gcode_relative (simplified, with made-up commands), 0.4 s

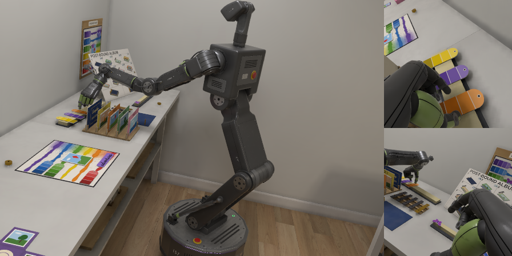R 439 -119 224, -1 58 -82, 64 63 44, 50, tips 15 2 124, 15 91 125, 6 44 74, -10 40 66, -21 39 60. L 597 486 61, 26 11 -96, 43 -90 1, 19, tips 15 -23 124, 15 -70 125, 7 -43 74, -10 -41 66, -22 -39 59. Base. Camera -932 1610 727, 54 -76 -36, -77 -62 16

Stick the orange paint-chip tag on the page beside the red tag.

T1 G91 G1 X0.0 Y0.0 Z0.0 A0.0 B0.0 C0.0 S50.1
T2 G91 G1 X3.4 Y2.0 Z-20.6 A-0.6 B-0.3 C-0.5 S18.7
